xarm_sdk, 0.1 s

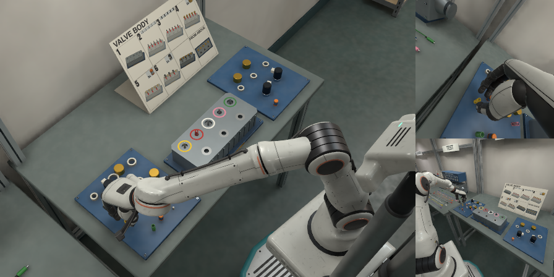R 470 515 59, 0 0 -100, 98 20 0, 22, tips 21 45 177, 34 88 178, 9 88 178, -14 57 94, -30 55 85. Base. Camera -111 679 1224, 45 -38 -81, -64 -77 0
arm.set_servo_cartesian([469.9, 515.1, 58.8, -179.9, -0.1, 101.3])
arm.set_gripper_position(136)
arm.move_thumb(21.1, 44.9, 176.7)
arm.move_index(33.8, 88.1, 178.1)
arm.move_middle(8.6, 87.9, 177.7)
arm.move_ring(-14.1, 57.0, 93.8)
arm.move_little(-30.1, 55.1, 84.6)
base.move(0.0, 0.0, 0.0)

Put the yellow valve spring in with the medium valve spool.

arm.set_servo_cartesian([470.5, 514.5, 46.4, -179.9, -0.1, 101.3])
arm.set_gripper_position(135)
arm.move_thumb(21.2, 45.0, 176.7)
arm.move_index(33.8, 88.7, 178.1)
arm.move_middle(8.5, 88.5, 177.7)
arm.move_ring(-14.1, 57.0, 93.2)
arm.move_little(-30.0, 55.5, 84.4)
base.move(-0.1, -0.1, 0.0)
